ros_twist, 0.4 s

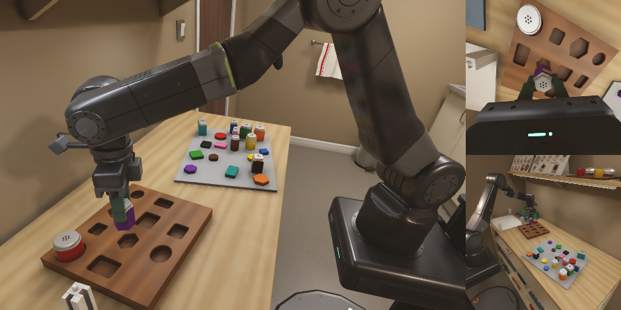R 656 185 124, 0 0 -100, 36 -93 0, 36. Camera 384 537 497, 13 -86 -50, -98 -20 8

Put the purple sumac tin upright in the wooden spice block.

twist: {linear: {x: 0.000, y: 0.002, z: -0.048}, angular: {x: 0.00, y: 0.00, z: 0.00}}
gripper: {position: 0.026}
